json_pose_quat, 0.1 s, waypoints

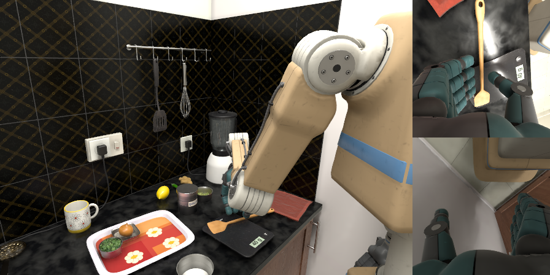R 278 -190 672, 0 0 -100, 0 100 0, 156, tips 0 -96 181, 43 93 184, 14 93 184, -14 93 184, -43 93 184. L 421 322 905, -14 -6 -99, -90 -41 15, 31, tips 0 30 180, 43 -27 183, 14 -27 183, -14 -27 183, -43 -27 183. Camera -462 468 1451, 96 -1 -28, -1 -100 0
{"right": {"position": [0.278, -0.190, 0.672], "rotation": [0.001, 0.000, -1.000, 0.001], "gripper": 0.156, "thumb": [0.000, -0.096, 0.181], "index": [0.043, 0.093, 0.184], "middle": [0.014, 0.093, 0.184], "ring": [-0.014, 0.093, 0.184], "little": [-0.043, 0.093, 0.184]}, "left": {"position": [0.421, 0.322, 0.905], "rotation": [0.064, 0.838, -0.541, -0.040], "gripper": 0.031, "thumb": [0.000, 0.030, 0.180], "index": [0.043, -0.027, 0.183], "middle": [0.014, -0.027, 0.183], "ring": [-0.014, -0.027, 0.183], "little": [-0.043, -0.027, 0.183]}}

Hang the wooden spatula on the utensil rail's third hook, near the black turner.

{"right": {"rotation": [0.000, 0.000, -1.000, 0.001]}, "left": {"position": [0.440, 0.281, 0.905], "rotation": [0.050, 0.841, -0.539, -0.030], "gripper": 0.025, "thumb": [0.000, 0.026, 0.180], "index": [0.043, -0.023, 0.183], "middle": [0.014, -0.023, 0.183], "ring": [-0.014, -0.023, 0.183], "little": [-0.043, -0.023, 0.183]}}
